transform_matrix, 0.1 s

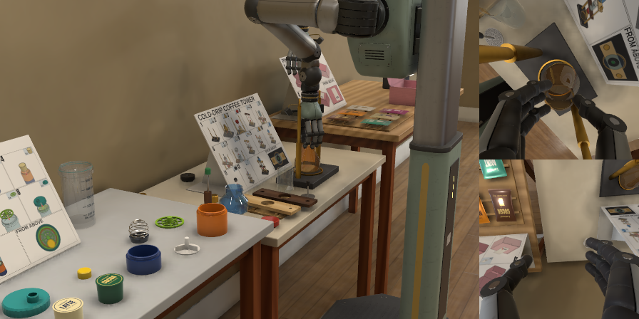R 516 -374 331, 0 0 -100, 0 100 0, 86, tips 0 -53 145, 23 51 147, 0 51 147, -23 51 147. L 337 -60 131, 0 2 -100, 78 -62 -1, 43, tips 0 31 145, 23 -20 146, 0 -30 147, -23 -20 146. Base. Camera -563 1979 732, 48 -83 -29, -87 -50 -1
right matrix: -1.000 0.001 -0.002 0.516 0.001 1.000 0.004 -0.374 0.002 0.004 -1.000 0.331; gripper: 0.086; thumb: 0.000 -0.053 0.145; index: 0.023 0.051 0.147; middle: 0.000 0.051 0.147; ring: -0.023 0.051 0.147
left matrix: 0.624 0.781 0.000 0.337 0.781 -0.624 0.024 -0.060 0.019 -0.015 -1.000 0.131; gripper: 0.043; thumb: 0.000 0.031 0.145; index: 0.023 -0.020 0.146; middle: 0.000 -0.030 0.147; ring: -0.023 -0.020 0.146
base: 0.000 0.000 0.000

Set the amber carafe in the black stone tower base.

right matrix: -1.000 0.001 -0.002 0.516 0.001 1.000 0.003 -0.374 0.002 0.003 -1.000 0.331; gripper: 0.087
left matrix: 0.624 0.781 0.000 0.335 0.781 -0.624 0.023 -0.058 0.018 -0.014 -1.000 0.132; gripper: 0.029; thumb: 0.000 0.015 0.141; index: 0.023 -0.015 0.144; middle: 0.000 -0.013 0.143; ring: -0.023 -0.015 0.145
